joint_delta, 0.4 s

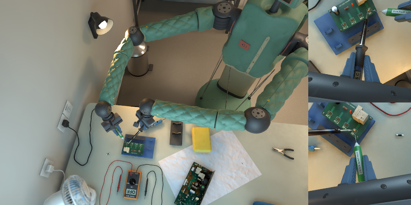R joints 80 49 -86 71 -76 72 -57, 954 -406 67, 10 38 -92, 97 -26 0, 16. L joints 93 -2 -102 71 85 -73 -119, 850 -293 107, 23 -6 -97, -26 -97 0, 20. Torso joints 570. Base. Camera 1157 40 1257, -36 -29 -89, -58 82 -3

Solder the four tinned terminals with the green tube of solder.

R502505491532495488527484 L507525493542500504517480 T502 B500500500
